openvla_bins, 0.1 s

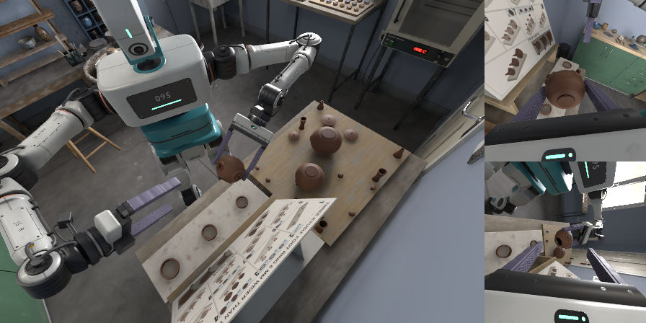R -184 91 555, 60 -40 70, 38 -63 -68, 114. L -38 24 703, -48 86 15, -87 -48 -5, 95. Base. Camera 836, -9 -54 -84

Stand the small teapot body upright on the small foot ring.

128 128 128 128 128 128 227 120 131 120 115 125 134 169 128 128 128
